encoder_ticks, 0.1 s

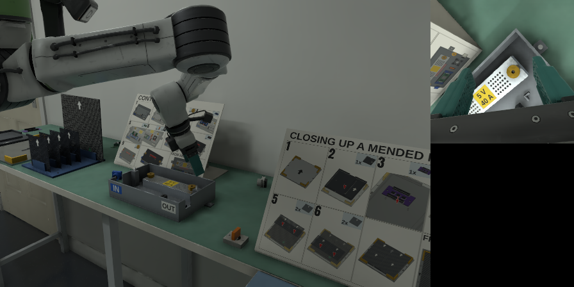R joints 36 102 -108 116 -111 59 94, 775 136 117, 39 12 -91, -6 -99 -16, 78. Torso joints 444. Base. Camera 409 -698 452, 45 85 -29, 89 -46 1
2460,3214,822,3373,788,2716,3118,78,444,0,0,2048

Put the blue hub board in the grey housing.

2460,3213,822,3373,789,2716,3117,78,444,5,-2,2048
